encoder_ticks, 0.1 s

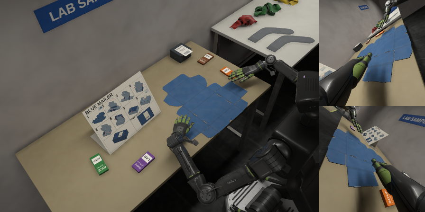R joints 31 51 -15 86 97 -70 -52, 522 -309 883, 18 26 -95, 52 80 32, 28, tips 56 104 75, 26 140 101, 5 153 102, -18 145 97, -39 121 88. L joints 31 51 -19 93 94 -66 -45, 512 259 882, 16 -26 -95, -50 81 -30, 28, tips 56 -104 75, 26 -140 101, 4 -153 102, -18 -145 97, -39 -120 89. Torso joints 369. Base. Camera -117 914 2186, 51 -40 -76, -68 -73 -7
2397,2634,1883,3027,3148,1253,1451,28,56,104,75,26,140,101,5,153,102,-18,145,97,-39,121,88,2402,2627,1828,3110,3116,1293,1536,28,56,-104,75,26,-140,101,4,-153,102,-18,-145,97,-39,-120,89,369,0,0,2048

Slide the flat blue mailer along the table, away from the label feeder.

2393,2637,1884,3022,3160,1241,1440,28,56,104,75,27,143,97,5,153,102,-18,145,97,-40,122,85,2402,2627,1827,3110,3116,1293,1536,28,56,-104,74,27,-143,97,5,-153,102,-18,-144,97,-39,-122,86,369,0,0,2048
